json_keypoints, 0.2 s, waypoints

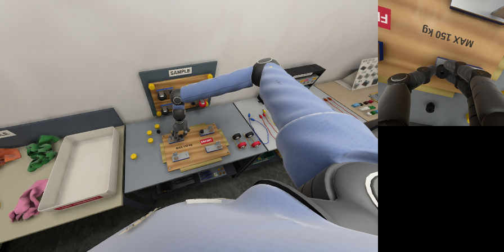R 655 -78 60, 0 -1 -100, -26 97 -1, 16, tips 0 -21 176, 15 15 177, -15 21 178. Camera 130 -22 866, 60 -13 -79, -22 -98 0
{"arm": {"points": [654.6, -77.2, 180.2, 659.8, -95.4, 60.3, 650.5, -60.5, 60.1], "thumb": [0.0, -20.7, 176.5], "index": [15.2, 15.1, 177.0], "middle": [-15.2, 20.8, 177.7]}}

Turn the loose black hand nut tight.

{"arm": {"points": [655.5, -74.6, 180.9, 655.6, -84.9, 60.9, 656.6, -63.8, 60.9], "thumb": [0.0, -1.3, 167.5], "index": [15.2, 3.7, 171.6], "middle": [-15.2, 7.3, 172.0]}}
